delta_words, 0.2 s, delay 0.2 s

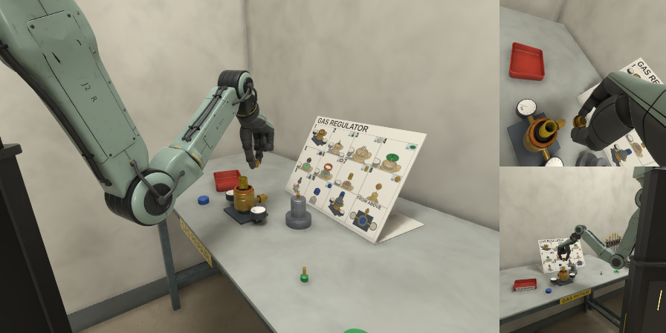R 3 259 846, 0 100 0, 46 0 89, 10, tips 20 35 148, 21 76 150, 8 52 78, -14 50 70. Base. Camera 1235, -2 31 95, 100 6 0

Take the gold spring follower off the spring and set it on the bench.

R right 69 down 69 near 2 tipaway 0 close 10t501510498i501490497m500502497r500501498 B500500500
